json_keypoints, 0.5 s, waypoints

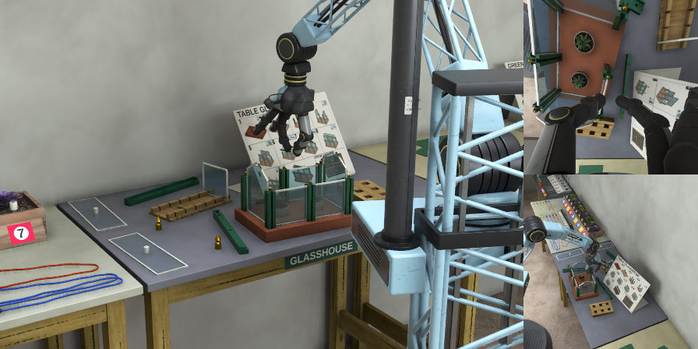R 674 274 190, 7 2 -100, 87 48 7, 16, tips 0 -21 175, 30 125 157, 0 19 178, -30 124 157. Base. Camera -1418 648 792, 94 -13 -31, -14 -99 -1
{"arm": {"points": [665.1, 271.6, 309.6, 658.1, 265.6, 188.6, 689.4, 282.9, 191.3], "thumb": [0.0, -20.5, 175.3], "index": [30.3, 125.0, 156.7], "middle": [0.0, 18.7, 177.5], "ring": [-30.3, 124.3, 157.4]}, "base": [0.0, 0.0, 0.000]}

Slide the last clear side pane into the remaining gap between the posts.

{"arm": {"points": [672.7, 359.5, 302.9, 669.8, 346.6, 182.3, 686.6, 377.9, 183.8], "thumb": [0.0, -20.3, 175.3], "index": [30.3, 124.8, 156.9], "middle": [0.0, 18.9, 177.7], "ring": [-30.3, 123.7, 157.6]}}
